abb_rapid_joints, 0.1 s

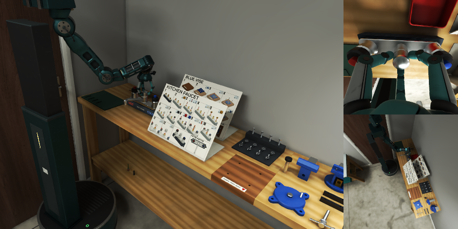R joints 39 29 86 43 -110 104, 468 -226 128, 0 0 -100, -59 -81 0, 38, tips 0 -27 152, 24 14 152, -23 14 152. Torso joints 832. Base. Camera -791 -1238 791, 76 47 -45, 55 -83 5
MoveAbsJ [39.1,28.7,85.6,43.1,-110.4,104.0], vmax, fine, tool0;
g_MoveTo 38.3;
Set_thumb [0.0,-27.0,151.8];
Set_index [24.5,14.1,151.6];
Set_middle [-23.4,13.5,152.2];
Set_torso [831.9];
Set_base [0.0,0.0,0.0];

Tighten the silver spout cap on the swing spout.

MoveAbsJ [38.8,25.2,91.6,39.4,-101.8,118.0], vmax, fine, tool0;
g_MoveTo 20.0;
Set_thumb [0.0,-16.9,147.7];
Set_index [9.5,5.1,145.6];
Set_middle [-7.3,4.5,145.2];
